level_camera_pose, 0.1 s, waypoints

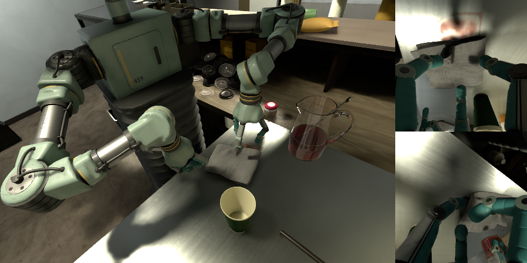R -105 527 401, 17 97 17, 67 -24 70, 10, tips 0 0 147, 17 10 109, -17 10 108. L 90 519 493, -9 99 -14, 99 8 -7, 62, tips 0 39 147, 34 -20 146, -34 -19 147. Camera 1519, -10 68 73, 99 15 0
R474632350517597517567476570010t500500500i500500500m500500500 L522630373491599486599508493062t500500500i500500500m500500500

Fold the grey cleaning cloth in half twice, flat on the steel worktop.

R481634350517597517567476570011 L522630374489597478597505476040t500487497i485509496m516509495
